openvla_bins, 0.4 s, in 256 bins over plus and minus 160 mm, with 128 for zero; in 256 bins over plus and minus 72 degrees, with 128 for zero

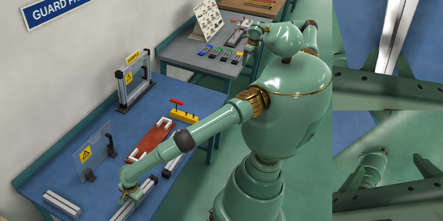R 524 -313 1733, 1 75 66, 73 -45 51, 110. L -157 429 1292, 0 75 66, -81 -38 44, 40. Base. Camera 1201, -1 -75 -66

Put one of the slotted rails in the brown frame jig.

128 128 128 128 128 128 255 128 122 123 128 128 128 69 128 128 128
